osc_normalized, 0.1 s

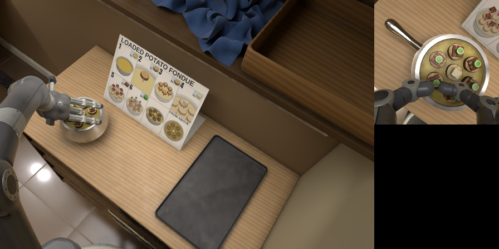R 359 556 922, 28 19 -94, 78 -62 10, 5, tips 0 -16 158, 30 119 162, 0 13 160, -30 115 164. Base. Camera 285 -141 1923, 36 35 -87, 79 -61 8

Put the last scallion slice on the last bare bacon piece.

[0.002, 0.000, -0.005, 0.000, 0.000, 0.000, 1.00, 0.000, 0.000, 0.000, 0.000, 0.000, 0.000, 0.000, 0.000, 0.000, 0.000, 0.000, 0.000, 0.000, 0.000, 0.000]
